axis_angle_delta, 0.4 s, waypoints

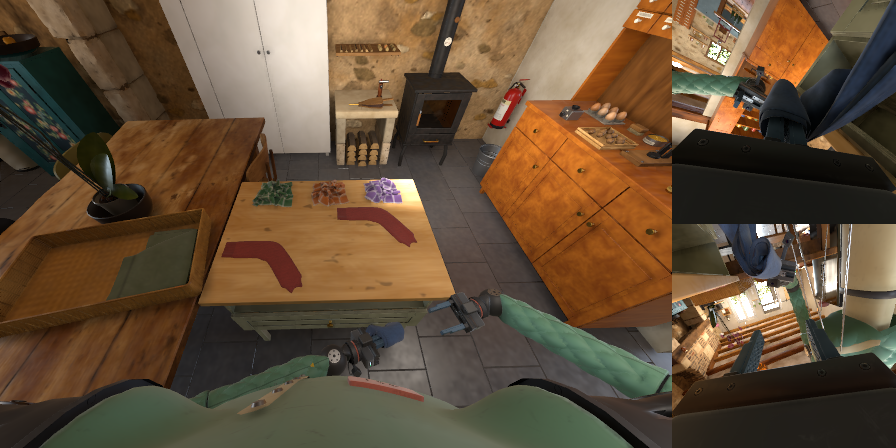R 366 -330 848, -28 96 0, -96 -28 0, 59. L 339 -184 761, 36 -92 -16, 84 39 -37, 4. Base. Head 0 50. Camera 132 -5 1609, 64 0 -77, 0 -100 0

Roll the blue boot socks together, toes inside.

right position: 0.0 0.0 0.0
left position: 0.3 2.2 -7.1; rotation: 0.90 -0.42 -0.06 8.6; gripper: 0.0
base: 0.0 0.0 0.0
